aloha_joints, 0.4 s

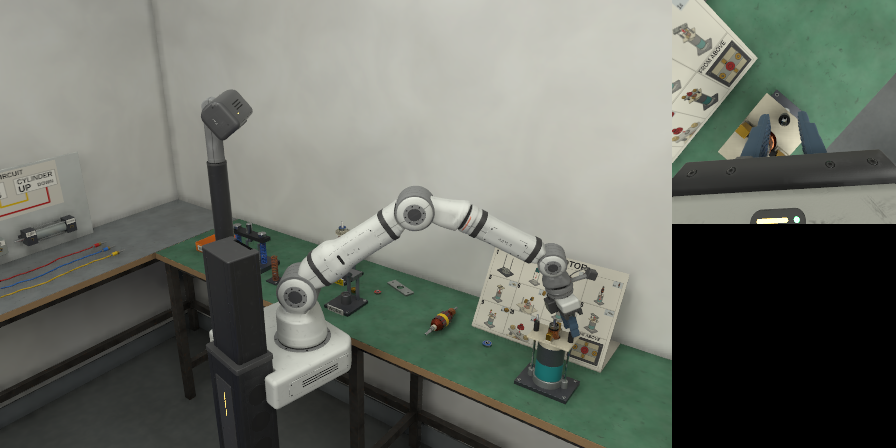R joints 49 46 70 7 44 161, 559 -548 1007, 29 -20 -94, -57 -82 0, 33. Torso joints 528. Base. Camera -795 -1213 1899, 59 71 -38, 77 -64 -3
[0.858, 0.810, 1.221, 0.126, 0.764, 2.809, 0.30, 0.528, 0.000, 0.000, 0.000]

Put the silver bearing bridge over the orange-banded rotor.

[0.797, 0.645, 1.387, 0.098, 0.760, 2.774, 0.30, 0.528, 0.000, 0.000, 0.000]
